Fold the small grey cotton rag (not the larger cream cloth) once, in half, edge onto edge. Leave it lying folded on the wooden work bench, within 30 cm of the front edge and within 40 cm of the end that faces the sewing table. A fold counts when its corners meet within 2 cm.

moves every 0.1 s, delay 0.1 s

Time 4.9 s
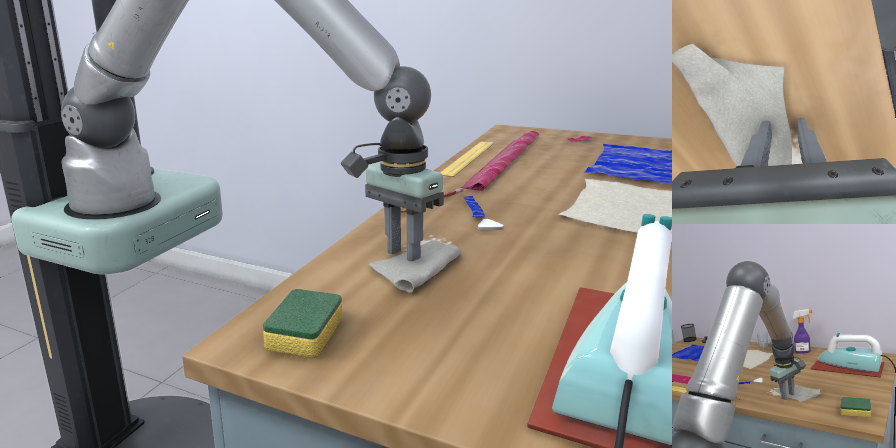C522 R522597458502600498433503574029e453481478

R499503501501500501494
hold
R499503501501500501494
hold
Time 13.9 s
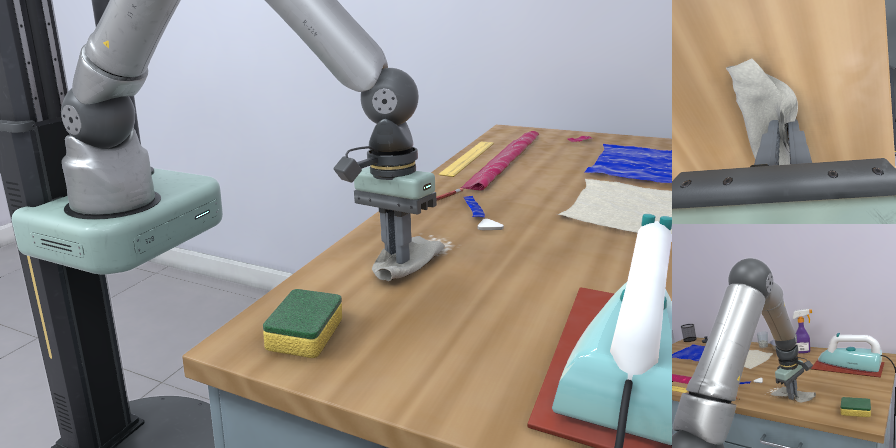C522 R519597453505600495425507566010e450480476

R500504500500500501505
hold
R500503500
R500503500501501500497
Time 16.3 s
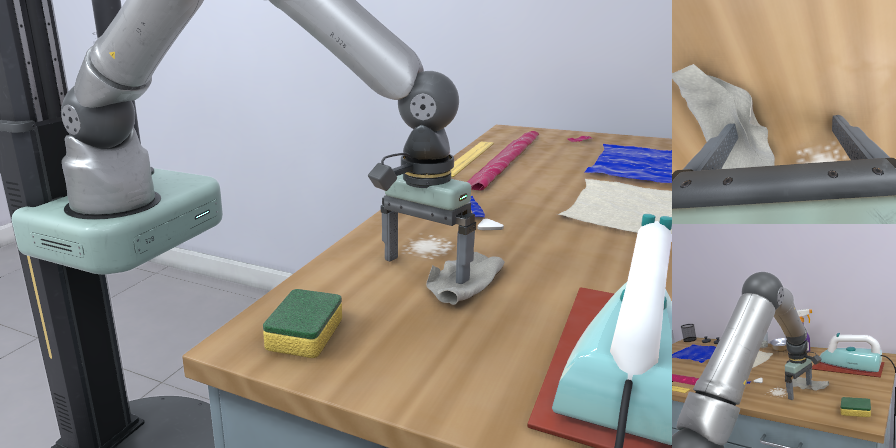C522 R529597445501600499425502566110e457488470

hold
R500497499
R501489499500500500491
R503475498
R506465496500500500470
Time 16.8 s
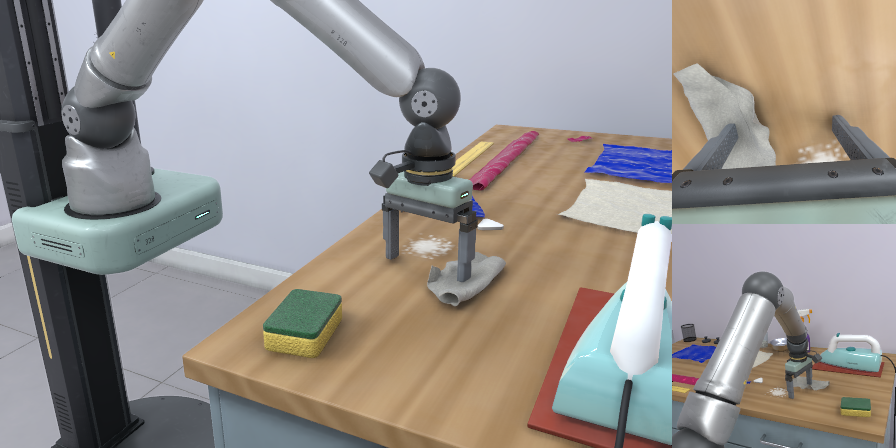C522 R529595445501600499425502566101e456488470

R510464492
R515468489501500501489
R513478490
R508487494
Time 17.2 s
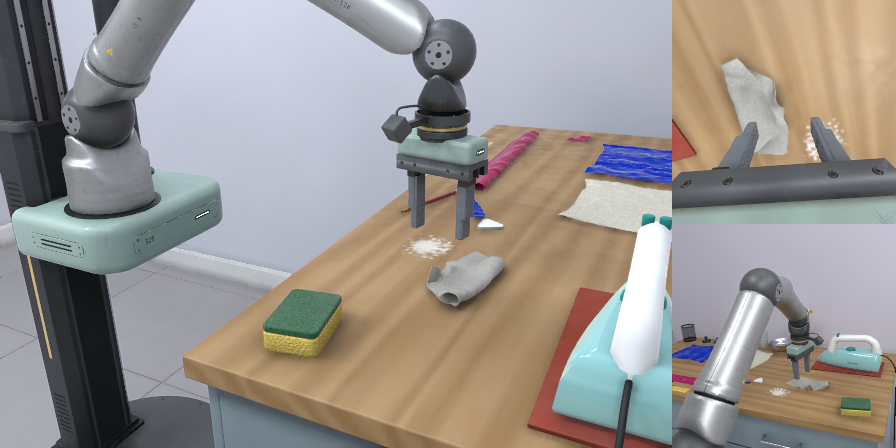C522 R533580442501600500425501566060e455486471

R503493497
hold
hold
hold
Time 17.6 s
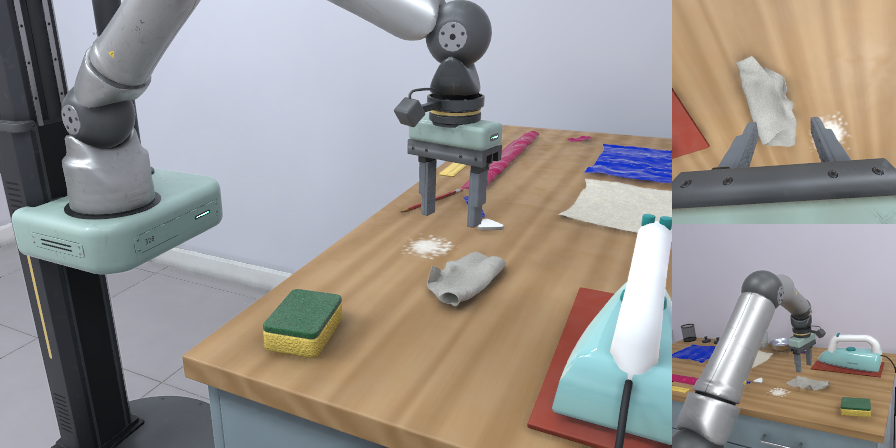C522 R536576440500600500425500566060e456487470

R502504502500499500470
R504509505499498499460
R507517508498497498460
R509522511498496497488
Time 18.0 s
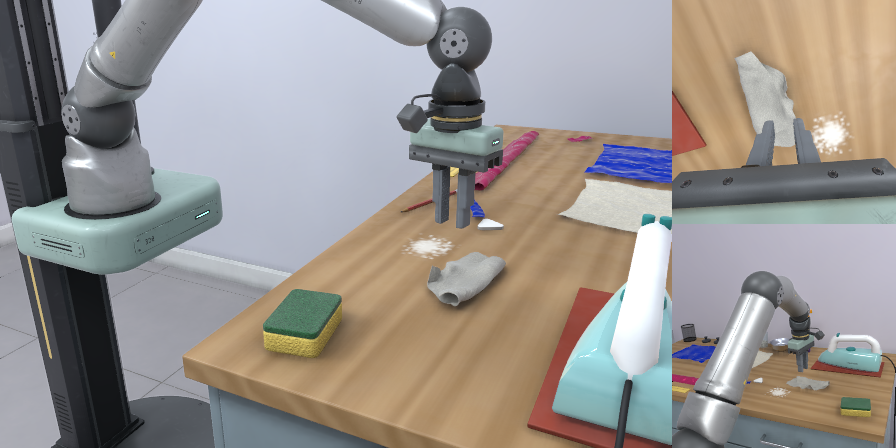C522 R537579441501600499424502565012e456488470

R509524510498496498500
R506522508498497498500
R503521504
R501520502
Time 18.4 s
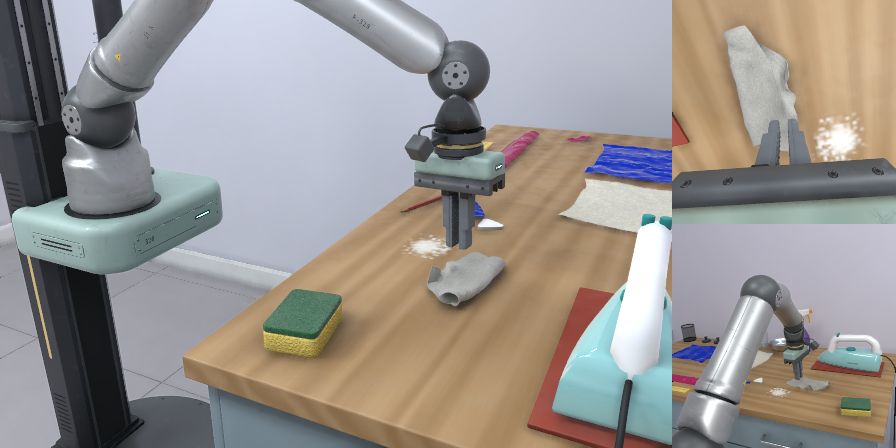C522 R540589445505600496421506560009e459490471

R501516501
R500511500
R500506500
hold
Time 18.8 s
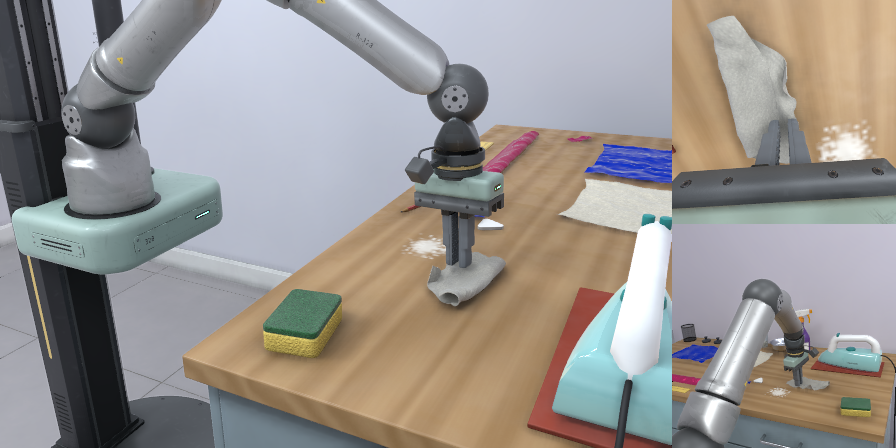C522 R540596445505600496421506561009e462493471

hold
hold
R501504499
R500508498
R496506496
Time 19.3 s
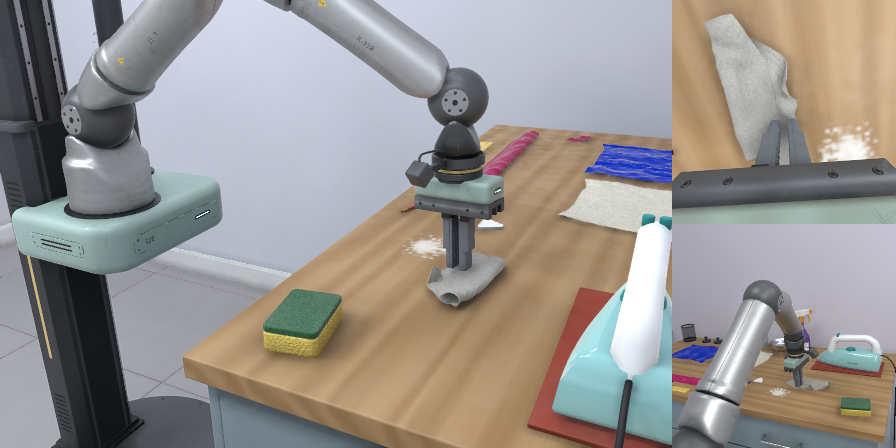C522 R540597445505600496421506561009e462493470

R490504492
R484504487
R480504484
R481504486
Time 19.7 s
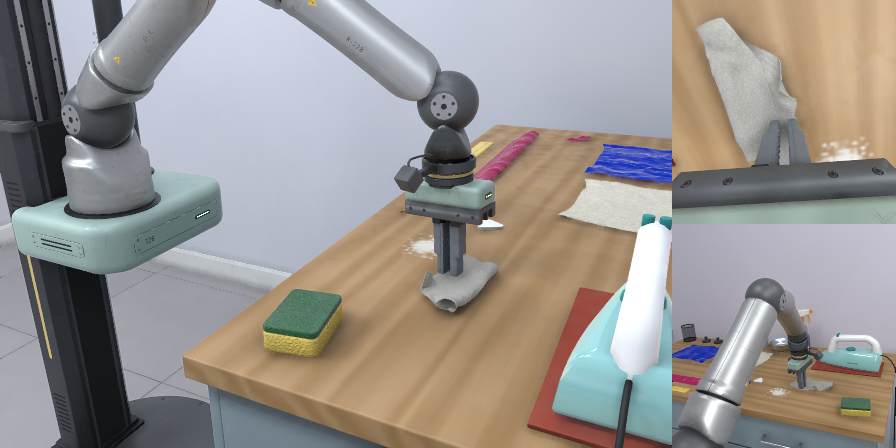C522 R536597441505600496421506561009e460492469

R486504488500500500514
R495504491501500501500
R501504493501500503524
R505504494501500502500
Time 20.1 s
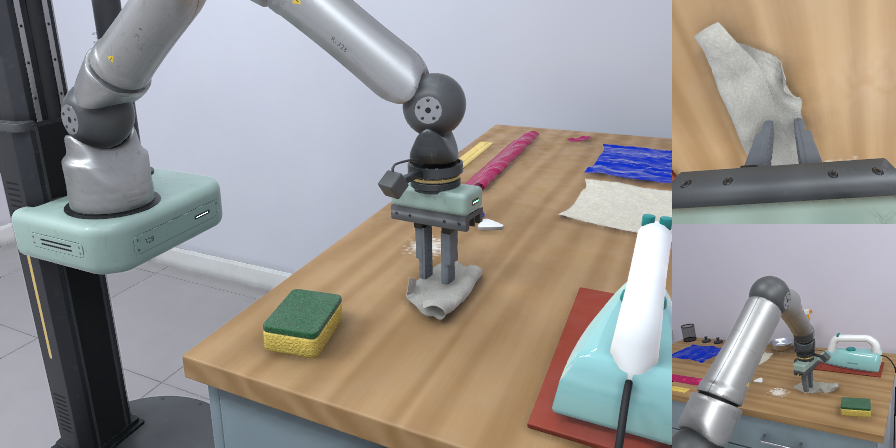C522 R532597437504600497421505561036e457491466

R506504495501500501514
R507504494
R507504495500500500513
R507504495
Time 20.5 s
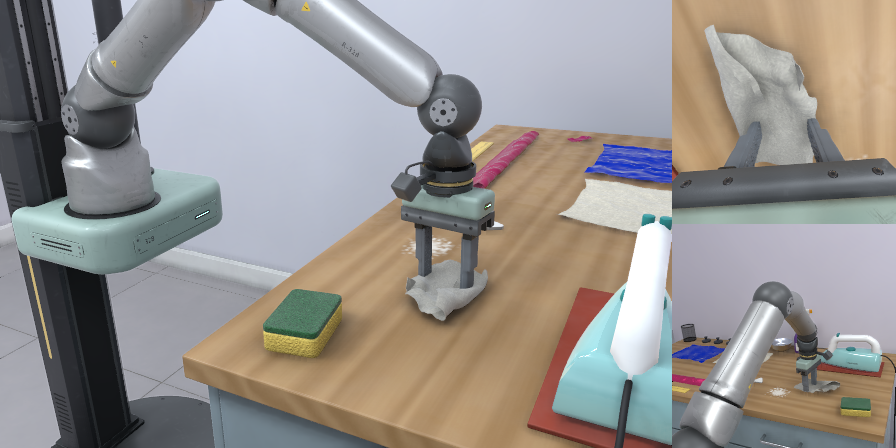C522 R535597435502600499421502561064e459495464

R507504495500500500514
R507504494
R507504494499500499514
R507504494
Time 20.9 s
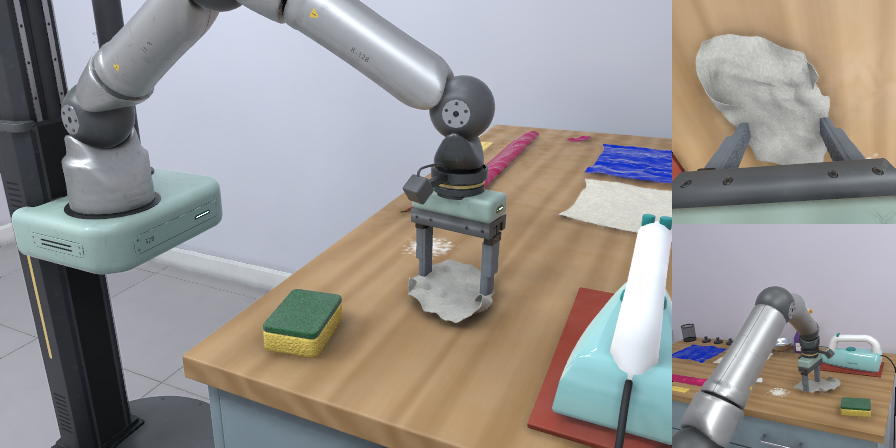C522 R537597433501600499421501561092e461498463

R506504495
R504504496
hold
hold
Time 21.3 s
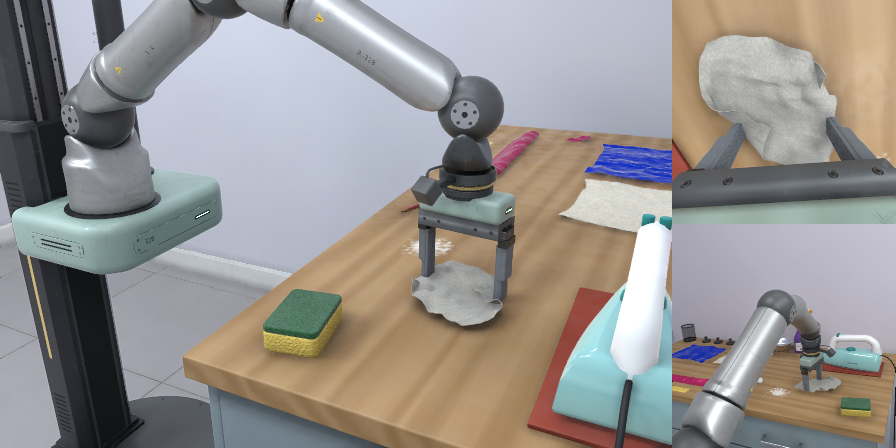C522 R539597431501600499420501561094e463500463

R501498499
R501491499
R501478499
R502468498500499500483
R504464497501496501500
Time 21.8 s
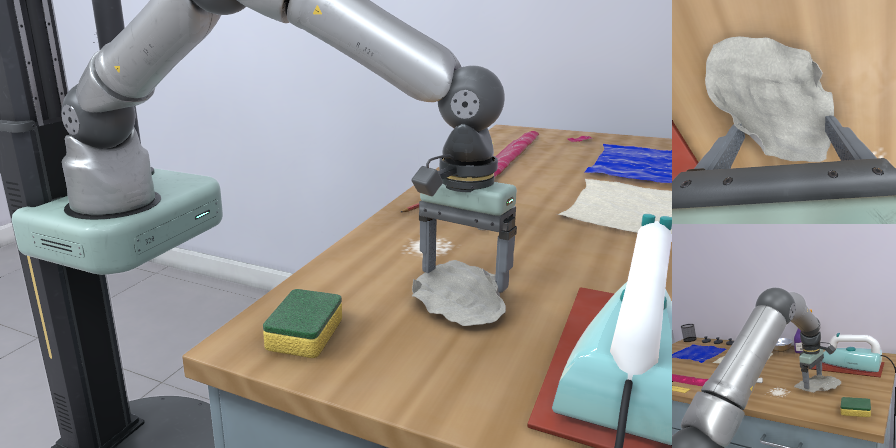C522 R539592431501600499421502561094e462498463

R504466496501494501476
R503475496501495501500
R502485498500496501500
R502494499500498500500
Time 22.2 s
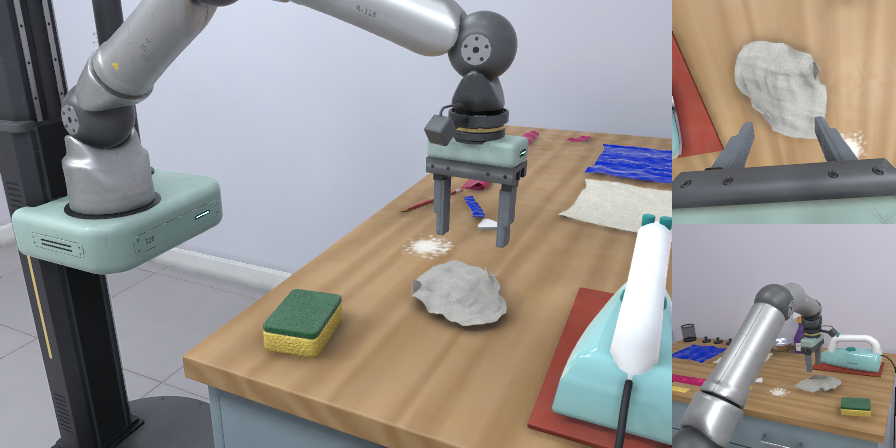C522 R541578429500600500417500555070e460496464

hold
hold
hold
R498502500500498500497
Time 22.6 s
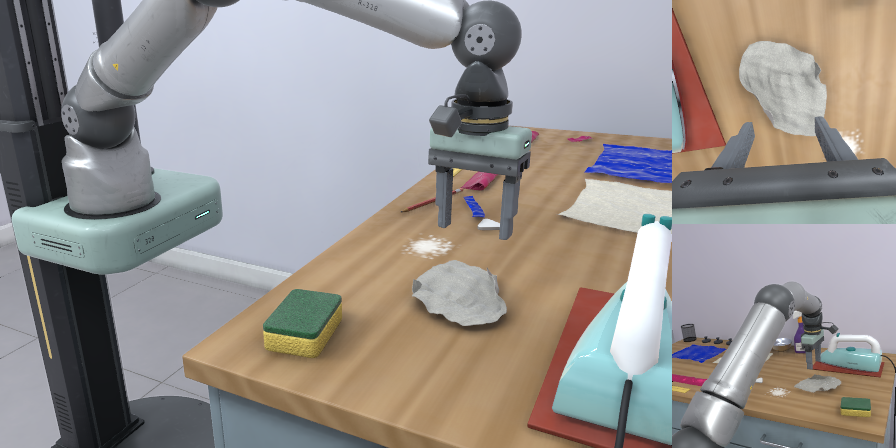C522 R541576429500600500416500553070e460496464

R496504499500495501486
R494507497500492502500
R491510495501488502486
R488512494501486502500
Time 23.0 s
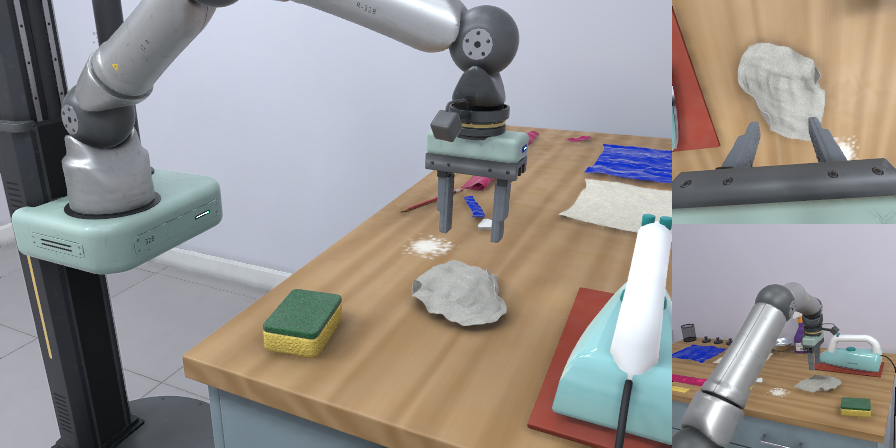C522 R540578429499600500412499547056e460497463

R487514494501484502487
R489514495501484502500
R490513495501485502495
R492513496501488502500
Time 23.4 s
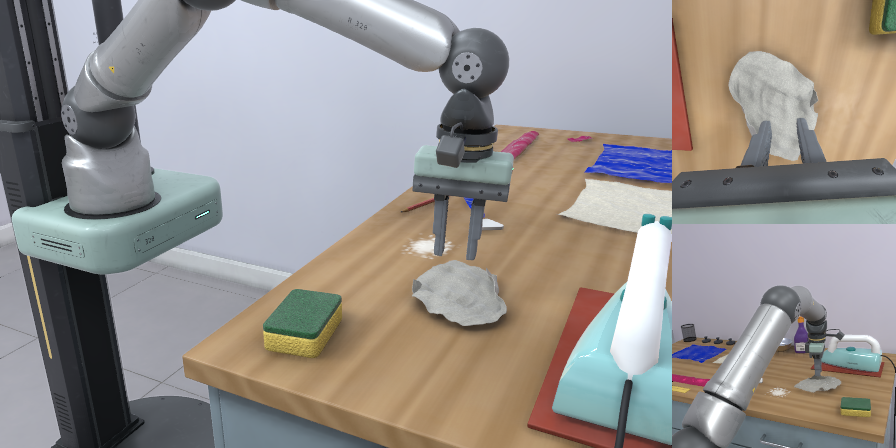C522 R535584426495600501403495525029e458497459

R494514497500493501500
R496518498500497501500
R498520499
R500518499500500500500
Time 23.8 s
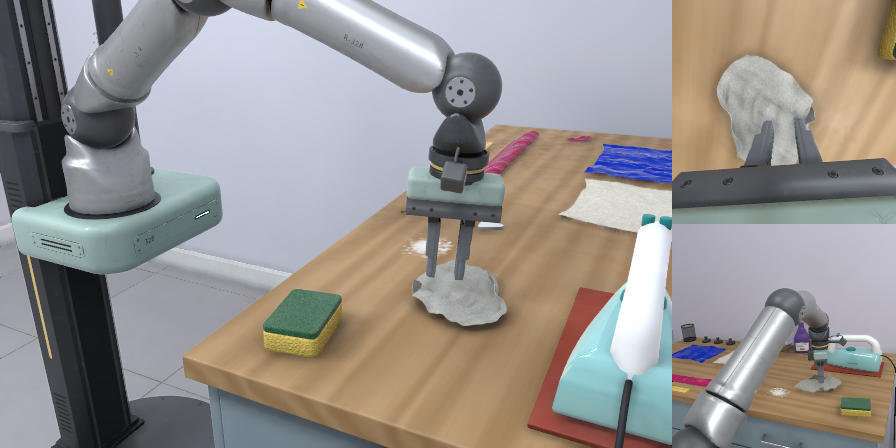C522 R532590425493600501401493513024e458499457

R499513500
R500509500
R500506500500500500514
R496504501500500499500
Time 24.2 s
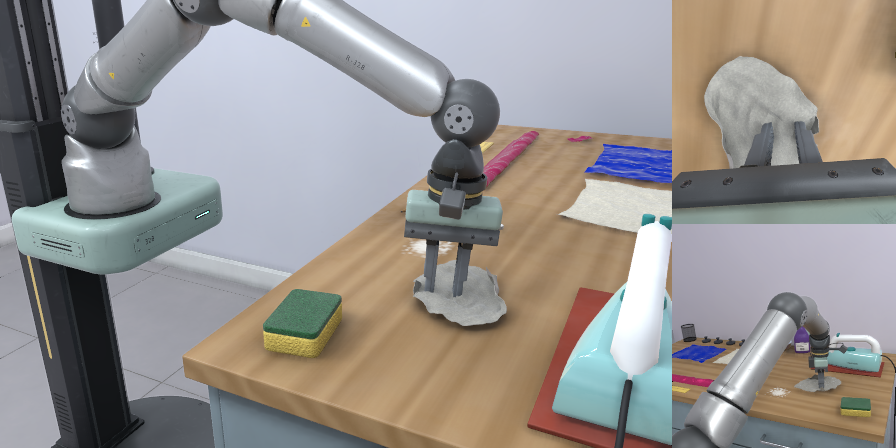C522 R532597424493600501401493513024e459502456

R493504502500500498513
R491504502500500499500
R492504501500500499514
R491503501
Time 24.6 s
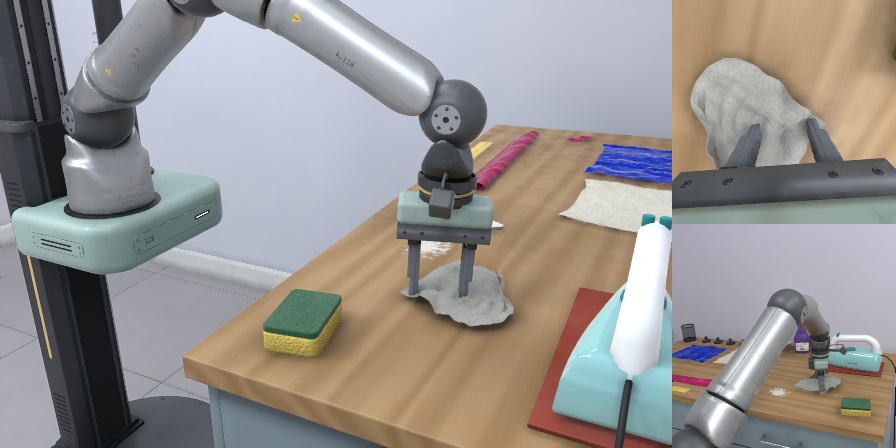C522 R530597425497600500401497513051e457499456

R492503501500500501513
R491503502500500501500
R492503502
R494503501
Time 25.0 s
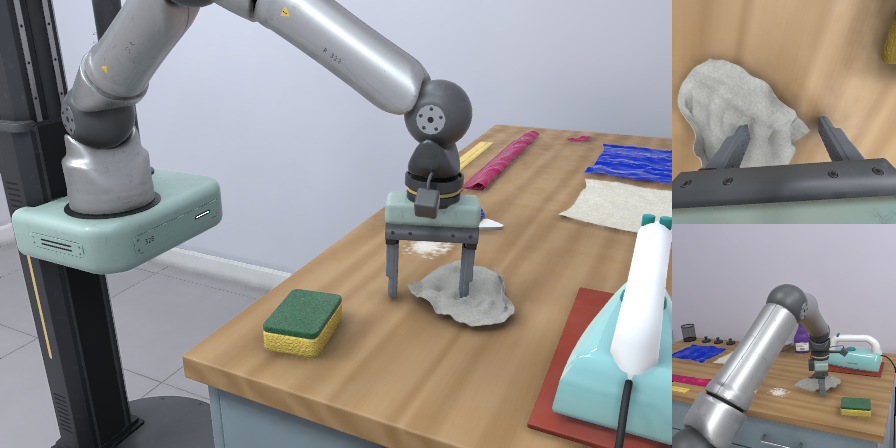C522 R527597425498600500401498513078e454496456

hold
hold
R498498500
R498491500
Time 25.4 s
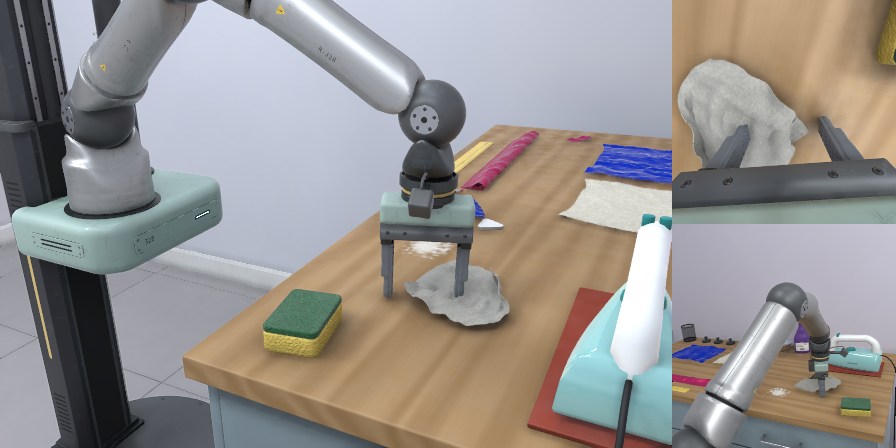C522 R525597425498600500401498513078e453495456

R502480501500500500500
R508472503500500499460
R521478507500500497500
R532491512499500494460
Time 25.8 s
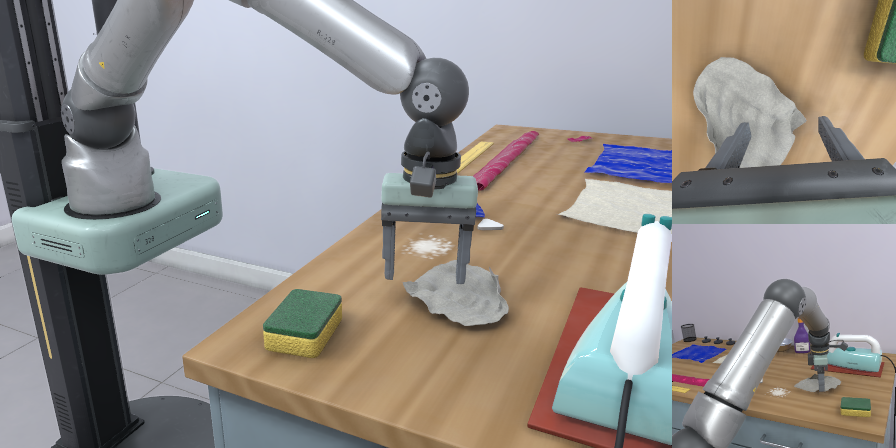C522 R527589426498600500401498513070e452492458

R529503511499500495485
R520510506500500497500
R510517503500500498500
R503520501
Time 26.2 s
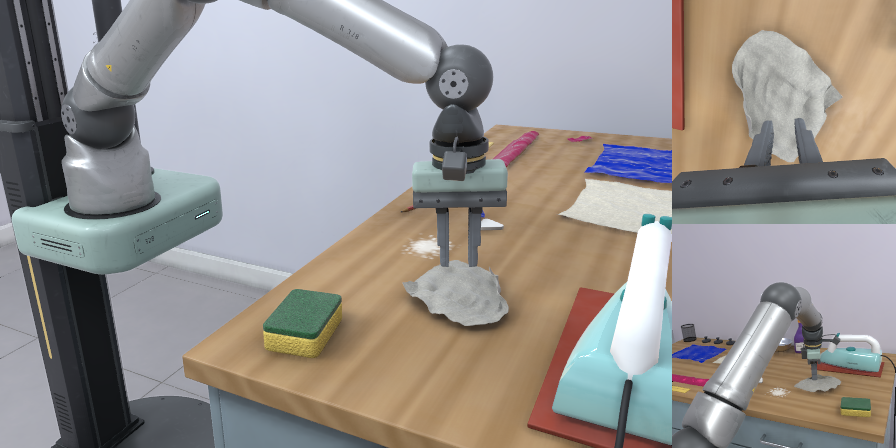C522 R538589430505600500401505513024e457496459

R500517500
R500513500
R500508500
R501505500500500500514
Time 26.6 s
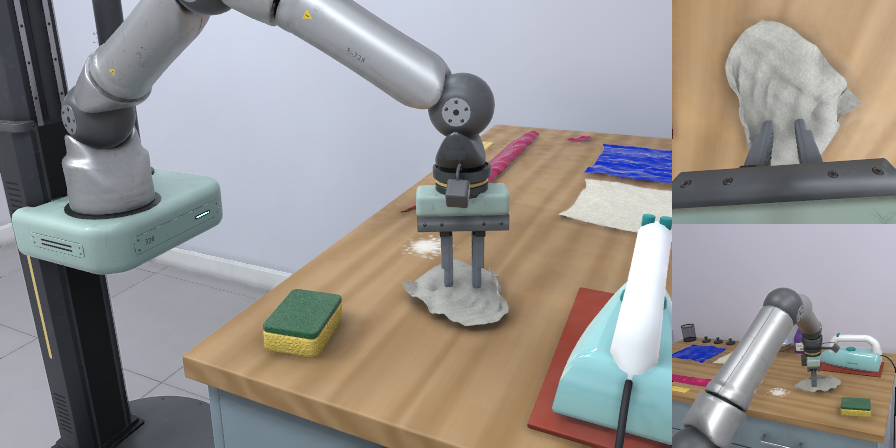C522 R539596430506600499401506513024e459499458

R503504500500500501500
R505504500500500502513
R508504499
R508504499501500501513
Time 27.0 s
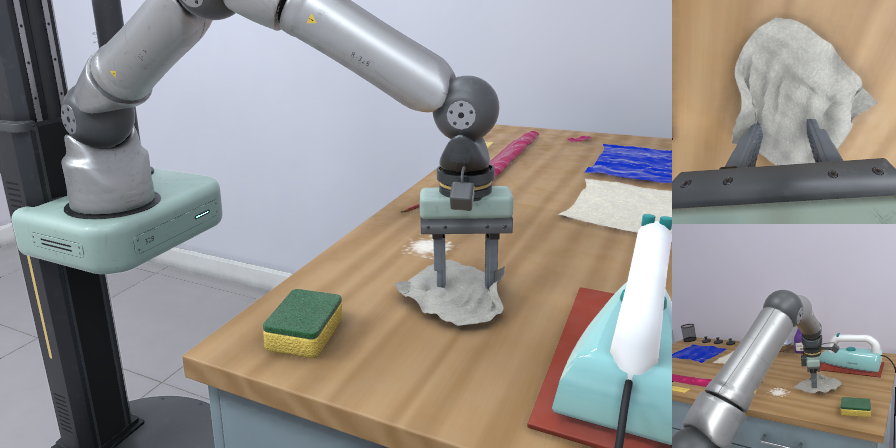C522 R540597430504600499401504513051e460501459

R508504499
R508504499500500500514
R509503499
R509503499500500500513
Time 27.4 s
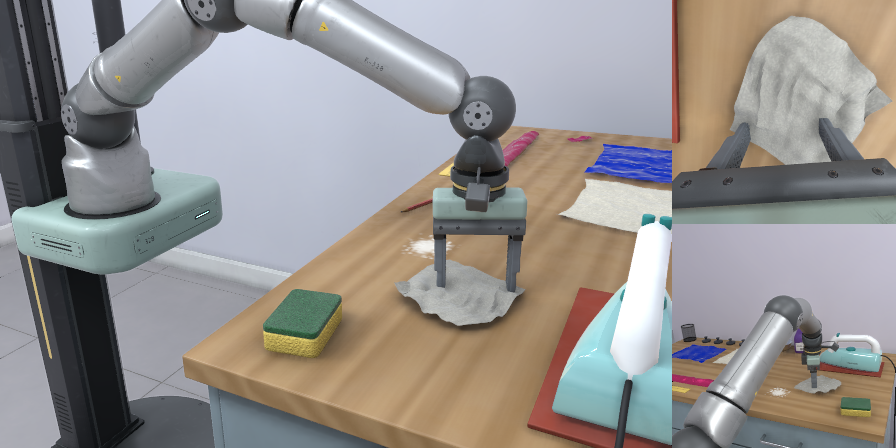C522 R543597430502600500401502513079e463505459

R509503499
R507503499
R505503499
hold
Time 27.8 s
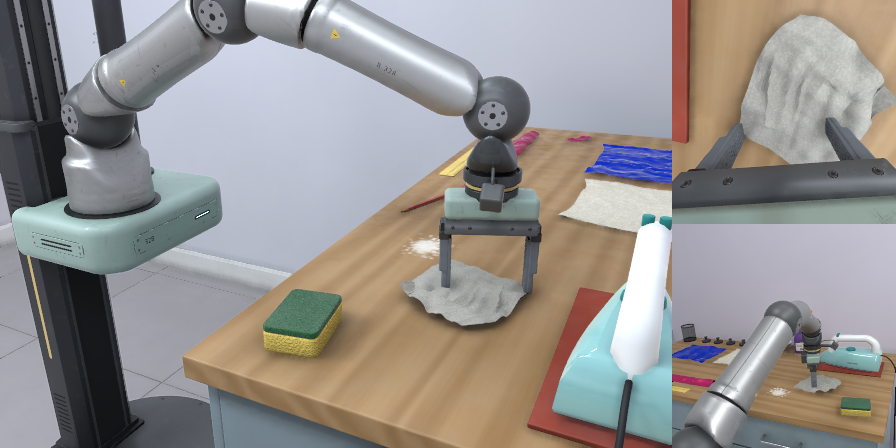C522 R547597429501600500401501513092e466508459

hold
hold
R501496500
R501488500500500499497
R500476498500501499496
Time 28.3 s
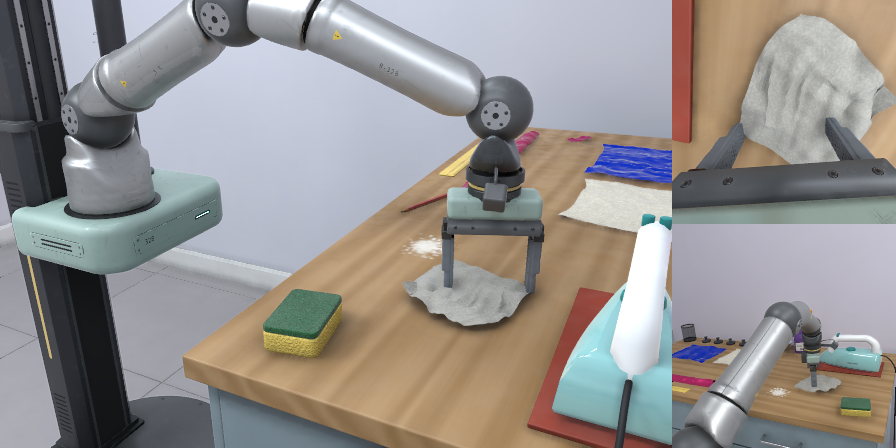C522 R547596429501600500401501513092e466509459

R499469495500504500500
R498474491500510500500
R497482489500515500500
R497485487500518501500
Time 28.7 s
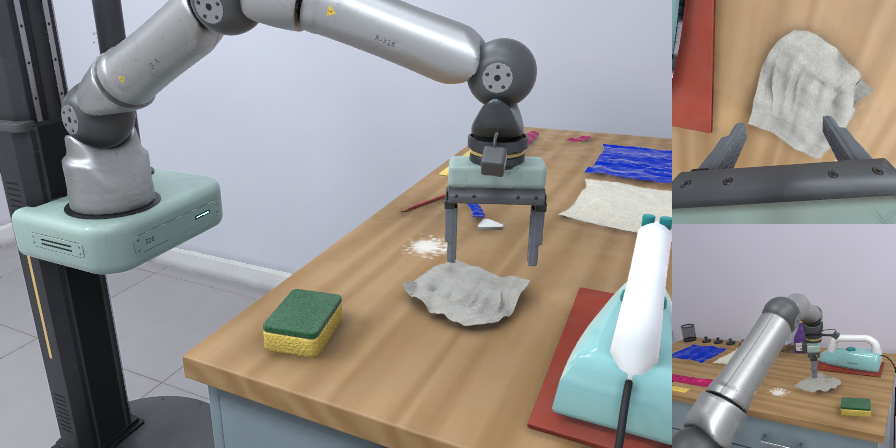C522 R547585427502600500402502520088e464505460

R497486487500519501495
R497486486500518501500
R496485486501518500500
R497487487501517500500
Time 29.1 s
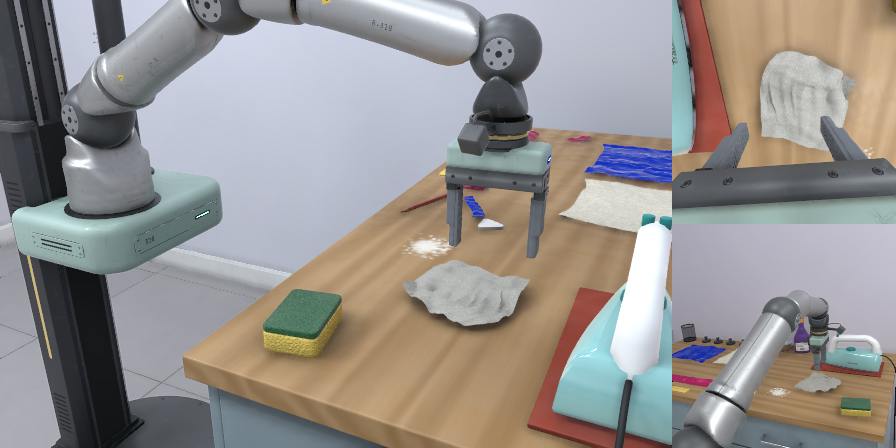C522 R546578421501600499412501547083e465505460

R497488488500515501497
R498491492500511501500
R499494495500506500500
R499498497500503500500
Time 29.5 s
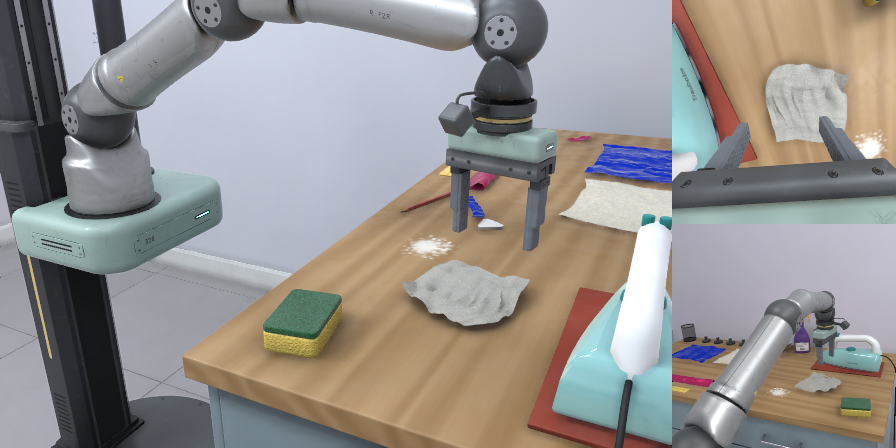C522 R544573416500600500424500566080e465507459

hold
hold
R502505500500500500493
R504511500500501500473
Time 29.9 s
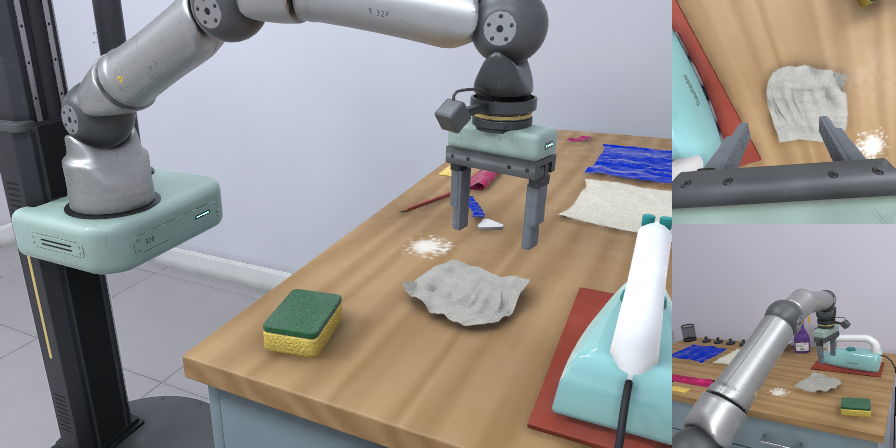C522 R544572416500600500426500568080e465507459

R508521500500502501500
R511528500501502501482
R512531500501502501500
R510529500501502500500
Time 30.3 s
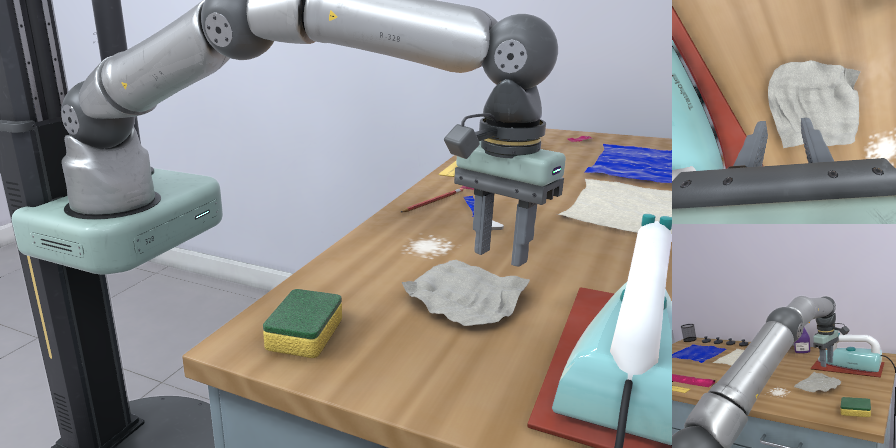C522 R548581416499600501428498569035e469515458

R506526500500501500500
R503523500
R501518500
R500513500
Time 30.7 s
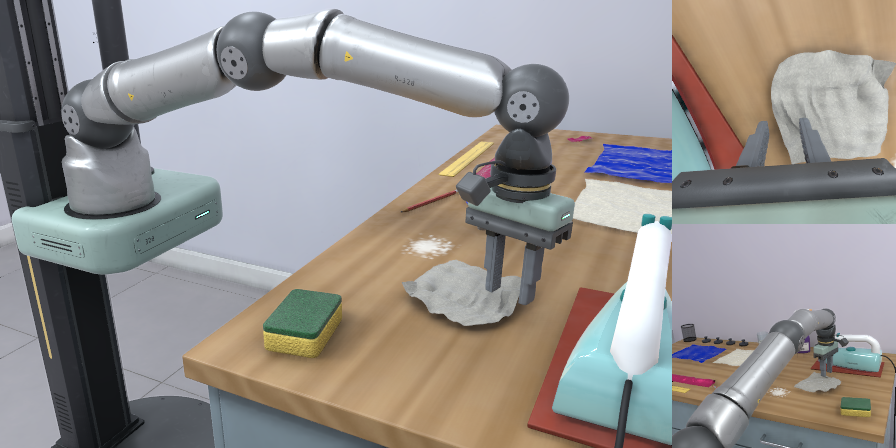C522 R550593416498600501429498571035e472523457

hold
R500501500
R500500500
hold
